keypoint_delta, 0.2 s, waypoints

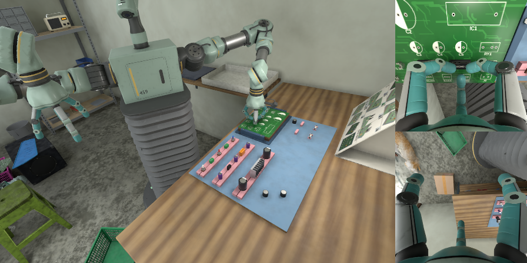R -439 307 497, 0 100 0, 96 0 28, 142, tips 0 -82 147, 71 41 147, -71 41 147. L 221 578 828, 1 100 0, -19 0 -98, 20, tips 0 18 130, 16 -10 130, -14 -8 131. Base. Camera 624, -7 59 80, 99 12 0

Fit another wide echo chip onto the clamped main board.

R502499500500501500500501500 L501492500500500510497499493t500498500i497502499m502501498 B500500500
